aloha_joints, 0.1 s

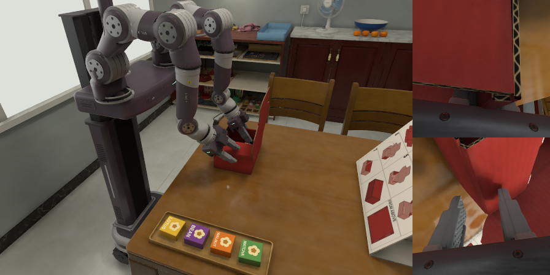R joints 3 38 43 104 -36 -50 42, 460 -108 878, 58 42 -69, 0 85 52, 41. L joints -17 49 35 100 18 -38 0, 470 102 818, 56 2 -83, -1 100 2, 14. Torso joints 767. Base. Camera 660 -858 1432, -32 79 -53, 93 36 -3
[-0.305, 0.861, 0.613, 1.738, 0.308, -0.667, 0.004, 0.15, 0.045, 0.663, 0.750, 1.818, -0.623, -0.875, 0.729, 0.44, 0.767, 0.000, 0.000, 0.000]

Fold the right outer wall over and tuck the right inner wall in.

[-0.309, 0.879, 0.625, 1.726, 0.305, -0.710, 0.006, 0.11, -0.104, 0.628, 0.759, 1.807, -0.369, -0.765, 0.584, 0.44, 0.766, 0.000, 0.000, 0.000]
